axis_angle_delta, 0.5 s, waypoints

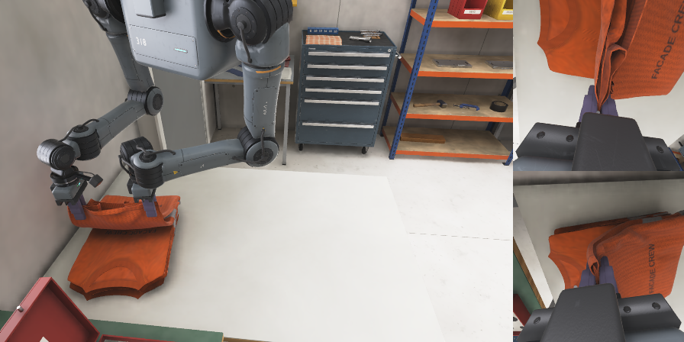R 326 -199 190, 0 0 -100, -80 -60 0, 9. L 199 -35 190, 0 0 -100, -79 -61 0, 9. Base. Camera 635 647 869, -67 -46 -58, -56 83 0

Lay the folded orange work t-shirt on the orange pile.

right position: 5.5 4.2 -6.4; rotation: -0.61 0.79 0.01 18.5; gripper: 0.5
left position: 5.6 4.2 -6.4; rotation: -0.62 0.78 0.01 18.4; gripper: 0.5
base: 0.0 0.0 0.0
